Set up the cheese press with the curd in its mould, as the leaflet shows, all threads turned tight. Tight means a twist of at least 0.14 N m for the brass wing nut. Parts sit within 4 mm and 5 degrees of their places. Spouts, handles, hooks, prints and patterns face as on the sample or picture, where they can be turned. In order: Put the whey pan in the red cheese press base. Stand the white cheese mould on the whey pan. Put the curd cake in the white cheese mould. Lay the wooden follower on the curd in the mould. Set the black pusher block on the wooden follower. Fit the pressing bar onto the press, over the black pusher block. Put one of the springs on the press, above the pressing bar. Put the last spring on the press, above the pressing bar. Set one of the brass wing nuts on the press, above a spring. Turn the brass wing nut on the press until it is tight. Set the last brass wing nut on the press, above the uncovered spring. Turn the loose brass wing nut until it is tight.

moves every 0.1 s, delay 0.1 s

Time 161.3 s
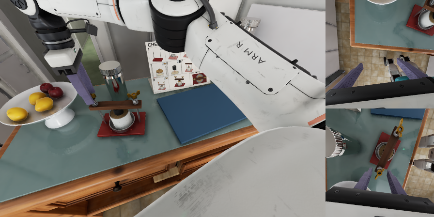C546 R434571331500600500533500406056e506509310 L406560253500600500585500552128e388494180 E469546

R500500501500446500500
R500500500500446500500e500501501
R500500500500446500500
R500500500501446500500
R500500500500445500500
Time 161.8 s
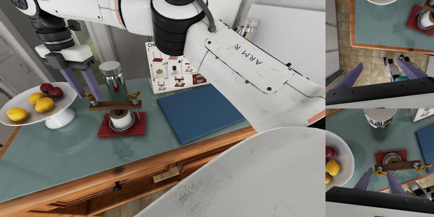C546 R434571331500600500600500490056e506511312 L406560253500600500585500552128e388494181 E469546

R500500500500445500500e499501500
R500501500500446500500
R500500499500446500500
R500500499500446500500
R500500500501446500500e499501501
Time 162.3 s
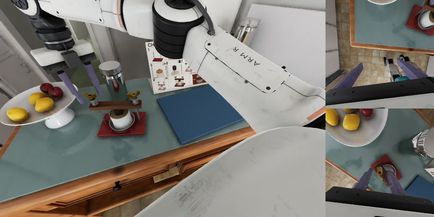C546 R434571331500600500559501581056e506513313 L406560253500600500585500552128e388494180 E469546

R500500500501445500500
R500500500500445500500
R500500500500446500500e499503501
R500500500500446500500
R500500500501446500500
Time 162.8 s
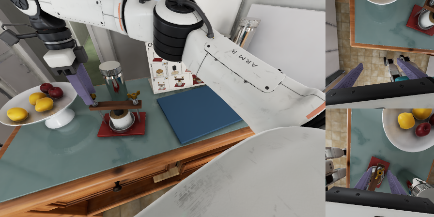C546 R434571331500600500461500592056e506515313 L406560253500600500585500552128e388494180 E469546

R500500500501446500500e499499500
R500500501500445500500
R499500500500445500500
R499501500500446500500
R500500500500446500500e500500500
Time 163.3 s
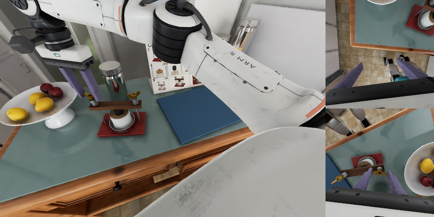C546 R433571331500600500401500514056e506516313 L406560253500600500585500552128e388494180 E469546

R500500500500446500500
R500499500501446500460
R500500500500445500460
R500500500500449500460e501500500
R500501500500469500500
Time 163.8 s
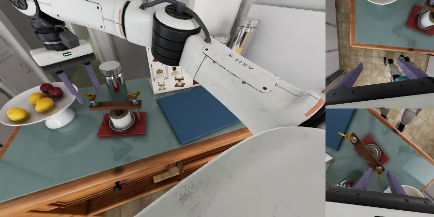C546 R433571331500600500437500423056e505517314 L406560253500600500585500552128e388494180 E469546

R500500500500489500500
R500500500500498500474
hold
hold
R500500500500500500492
hold
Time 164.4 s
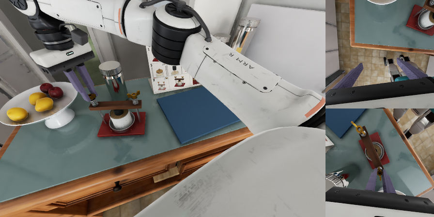C546 R433571331500600500452500412019e505517313 L406560253500600500585500552128e388494180 E469546

hold
R500500500500500500504
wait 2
R500500500500523500500
R500500500500546500500
R500500500500554500500e501496499
R500500500500554500500
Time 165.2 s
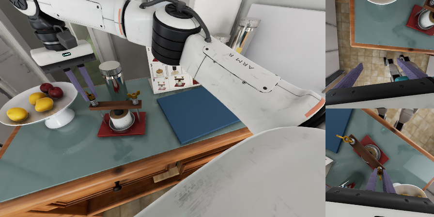C546 R433571331500600500419500441019e505517313 L406560253500600500585500552128e388494180 E469546

R499500500500554500500
R499500500500554500500
R500500500500554500500
R500500500500555500500e501495499
R500500500500555500500
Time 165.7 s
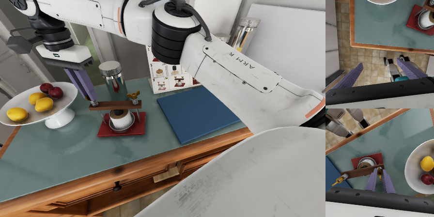C546 R433571331500600500408500539019e505516313 L406560253500600500585500552128e388494180 E469546

R500500500500554500500
R500500500500554500500
R500500500500554500500e500496499
R500500500500554500500
R500500500500554500500
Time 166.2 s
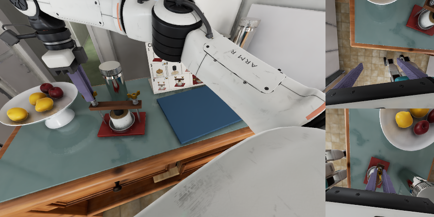C546 R433571331500600500485500599019e505515313 L406560253500600500586500552128e388494180 E469546

R500500500500555500500
R500500500500555500500e500496498
R500500500500554500500
R500500500500554500500
R500500500500554500500e500496499
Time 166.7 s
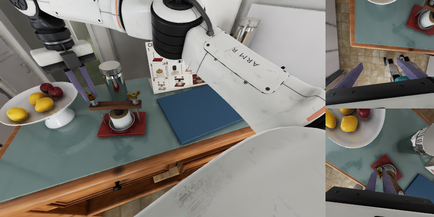C546 R433571331500600500570500571019e505513312 L406560253500600500585500552128e388494180 E469546

R500500500500554500500
R500500500500554500500
R500500500500555500500e500496498
R500500500500555500500
R500500500500554500500
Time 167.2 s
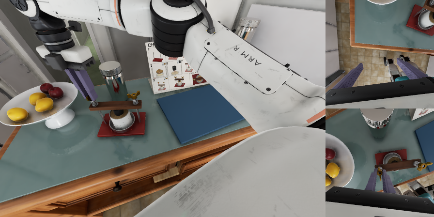C546 R433571331500600500594500466019e506512312 L406560253500600500585500552128e388494180 E469546

R500500500500554500500e500495497
R500500500500554500500
R500500500500554500500
R500500500500551500537
R500500500500532500500
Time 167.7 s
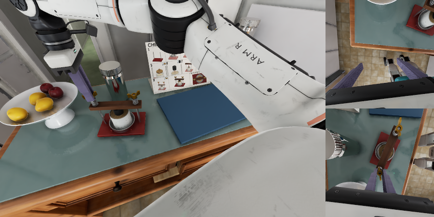C546 R433571331500600500521500402019e505510311 L406560253500600500585500552128e388494180 E469546

R500500500500511500500
hold
hold
hold
hold
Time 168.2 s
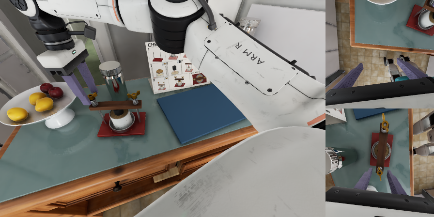C546 R433571331500600500502500400056e506509311 L406560253500600500585500552128e388494180 E469546

hold
R500500500500496500500
R500500500500477500500e500498499
R500500500500457500500
R500500500500447500500
R500500500500445500500
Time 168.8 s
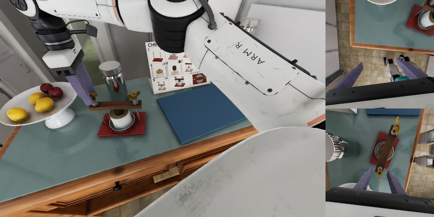C546 R433571331500600500535500406056e506509311 L406560253500600500585500552128e388494180 E469546

R500500500500445500500e500502501
R500500500500446500500
R500500500500446500500
R500500500500445500500
R500500500500445500500e499502501
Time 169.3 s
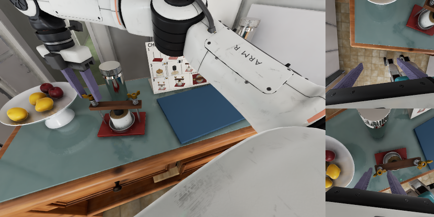C546 R433571331500600500598500483056e506512312 L406560253500600500585500552128e388494180 E469546

R500500500500445500500
R500500500500445500500
R500500500501446500500e499502501
R500500500501446500500
R500500500500445500500
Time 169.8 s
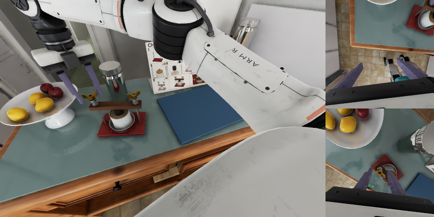C546 R433571331500600500565500576056e506513313 L406560253500600500585500552128e388494180 E469546

R500501500500445500500e498501500
R500500500500445500460
R500499500501445500460
R500500500501449500460
R500500500500469500500
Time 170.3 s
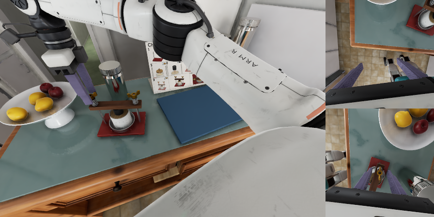C546 R433571331500600500467500594056e506515313 L406560253500600500585500552128e388494180 E469546

R500500500500489500500
R500501500500498500476
hold
hold
R500500500500501500493
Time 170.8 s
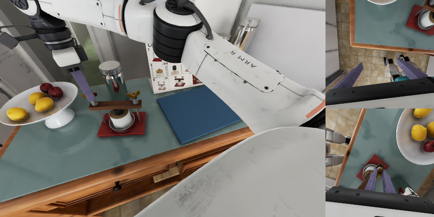C546 R433571331500600500442500581019e506515313 L406560253500600500585500552128e388494180 E469546

hold
hold
R500501500500523500500e499495499
R500501500500546500500
R500501500500554500500
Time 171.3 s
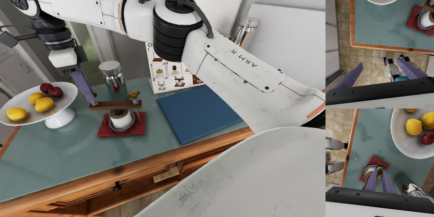C546 R433571331500600500463500593019e506515313 L406560253500600500586500552128e388494181 E469546

R500501500500555500500
R500501499500555500500e499497499
R500501499499555500500
R499501499500555500500
R499501499500555500500e499496497
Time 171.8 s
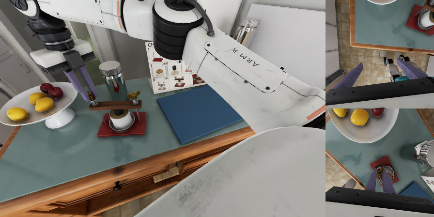C546 R433571331500600500562500579019e506514313 L406560253500600500585500552128e388494180 E469546

R499501499499555500500
R499501499500555500500
R499501500500555500500e501496498
R499501500499555501500
R499501500500555501500
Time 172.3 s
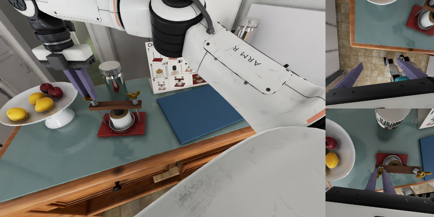C546 R433571331500600500599500486019e505512311 L406560253500600500586500552128e388494180 E469546

R499501500500555500500
R499501500500555501500e500494498
R499501500500555501500
R499501500500555500500
R499500500500551500537
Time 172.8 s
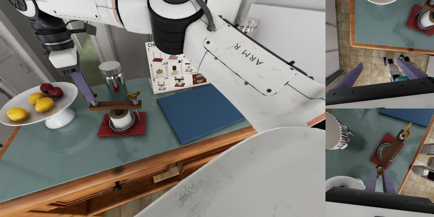C546 R433571331500600500538500408019e505510311 L406560253500600500585500552128e388494181 E469546

R499500500500532501500
hold
hold
R500500500500500500500
hold
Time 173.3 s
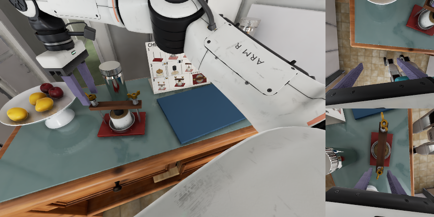C546 R433572331500600500500500400056e505510311 L406560253500600500585500552128e388494180 E469546

R500500500500496500500
R500500500500477500500e499499499
R500500501500457500500
R500500501500447500500
R500500500500446500500
